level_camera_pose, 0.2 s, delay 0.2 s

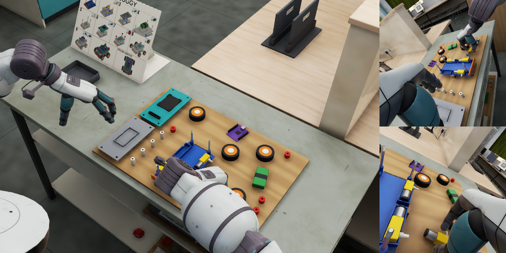R 58 1094 745, 5 100 4, 85 -6 52, 18, tips 21 31 153, 23 85 155, 9 55 93. L -316 920 910, 0 100 1, -99 0 -13, 119, tips 21 14 152, 30 -130 154, 6 -130 154. Base. Camera 1905, 0 72 69, 100 0 0
R515773436505600504585494552018t500500500i500500500m500500500 L421730477500600501401500487119t500500500i500500500m500500500 B500500500

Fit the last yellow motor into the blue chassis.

R515775436505600504585494552018t500502500i500499500
